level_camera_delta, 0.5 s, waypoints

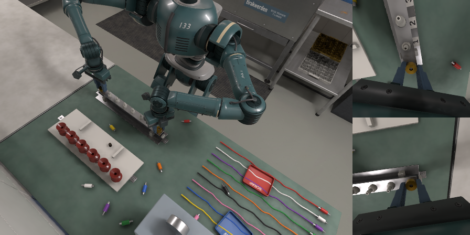R -283 765 679, 1 100 0, -85 0 53, 27. L -6 766 470, 0 100 1, 88 0 47, 27. Base. Camera 834, 7 82 57, 100 -9 0

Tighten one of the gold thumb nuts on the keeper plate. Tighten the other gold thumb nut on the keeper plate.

R500500500501628501473 L501500499500627500473 B500500500
